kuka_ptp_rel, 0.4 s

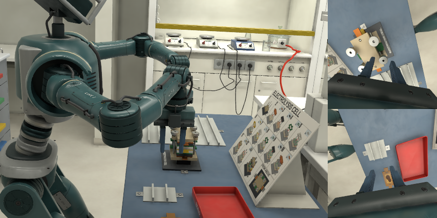R joints 82 66 -74 127 93 -99 -22, 356 -258 171, 0 0 -100, 99 -13 0, 42. L joints 96 26 -96 102 -85 86 121, 428 63 144, 0 0 -100, -71 71 0, 43. Torso joints 387. Base. Camera 128 -1343 619, 17 94 -29, 99 -16 5

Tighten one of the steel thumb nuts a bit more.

R: PTP_REL {A1 0.03, A2 0.02, A3 0.00, A4 0.06, A5 0.02, A6 -0.01, A7 0.04}
L: PTP_REL {A1 -1.15, A2 0.09, A3 -1.39, A4 0.42, A5 -1.73, A6 -1.72, A7 37.70}
